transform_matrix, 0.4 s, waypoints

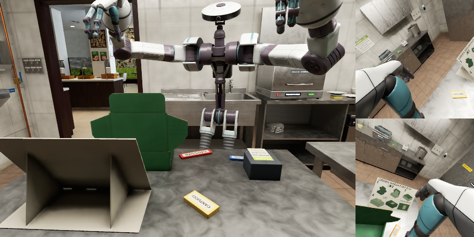R 752 -302 565, 0 0 -100, 100 0 0, 119, tips 21 -14 152, 30 130 154, 6 130 155. L 792 331 550, 0 0 -100, -100 0 0, 119, tips 22 14 152, 30 -130 154, 6 -130 154. Base. Camera 1420 304 453, -88 -39 -27, -40 91 -1
right matrix: -0.001 1.000 -0.003 0.752 1.000 0.001 -0.002 -0.302 -0.002 -0.003 -1.000 0.565; gripper: 0.119; thumb: 0.021 -0.014 0.152; index: 0.030 0.130 0.154; middle: 0.006 0.130 0.155
left matrix: -0.001 -1.000 -0.001 0.792 -1.000 0.001 -0.001 0.331 0.001 0.001 -1.000 0.550; gripper: 0.119; thumb: 0.022 0.014 0.152; index: 0.030 -0.130 0.154; middle: 0.006 -0.130 0.154
base: 0.000 0.000 0.000

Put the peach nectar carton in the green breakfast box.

right matrix: -0.001 1.000 -0.001 0.753 1.000 0.001 -0.001 -0.303 -0.001 -0.001 -1.000 0.566
left matrix: 0.001 -1.000 0.001 0.792 -1.000 -0.001 0.000 0.330 0.000 -0.001 -1.000 0.551
base: 0.011 -0.051 0.056
